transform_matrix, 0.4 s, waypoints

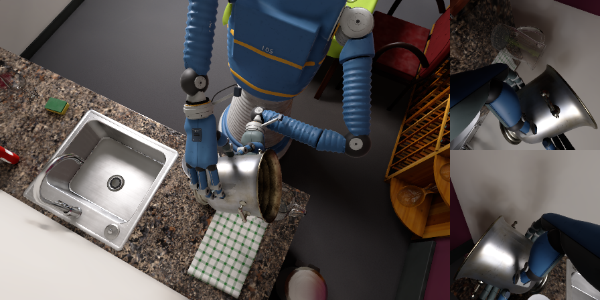R 759 101 1287, 1 41 -91, 97 21 11, 128, tips 25 3 198, 36 158 198, 6 157 199, -22 147 193. L 693 147 1155, 79 -14 60, -58 -50 64, 130, tips 24 -3 198, 36 -159 198, 6 -157 199, -22 -145 194. Camera 1021 230 2220, -33 -16 -93, -45 89 1
right matrix: -0.233 0.972 0.010 0.759 0.887 0.209 0.412 0.101 0.398 0.105 -0.911 1.287; gripper: 0.128; thumb: 0.025 0.003 0.198; index: 0.036 0.158 0.198; middle: 0.006 0.157 0.199; ring: -0.022 0.147 0.193
left matrix: -0.212 -0.576 0.789 0.693 0.852 -0.504 -0.139 0.147 0.478 0.643 0.598 1.155; gripper: 0.130; thumb: 0.024 -0.003 0.198; index: 0.036 -0.159 0.198; middle: 0.006 -0.157 0.199; ring: -0.022 -0.145 0.194

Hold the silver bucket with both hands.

right matrix: -0.416 0.909 0.024 0.782 0.831 0.369 0.416 0.121 0.369 0.192 -0.909 1.277; gripper: 0.113; thumb: 0.026 0.006 0.198; index: 0.037 0.146 0.200; middle: 0.007 0.147 0.199; ring: -0.022 0.146 0.193
left matrix: -0.388 -0.609 0.692 0.738 0.815 -0.577 -0.052 0.150 0.431 0.544 0.720 1.167; gripper: 0.114; thumb: 0.026 -0.007 0.199; index: 0.037 -0.146 0.200; middle: 0.007 -0.147 0.200
